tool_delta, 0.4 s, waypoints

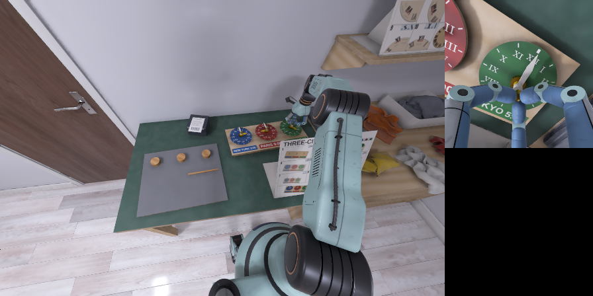R 424 648 625, -1 100 0, 98 0 21, 8, tips 0 -12 132, 9 5 132, -11 6 132. Base. Head -7 56. Camera 733, 0 83 56, 100 0 0

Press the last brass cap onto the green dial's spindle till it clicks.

R500500508500500500496t500501500i498499499m502499499 B500500500
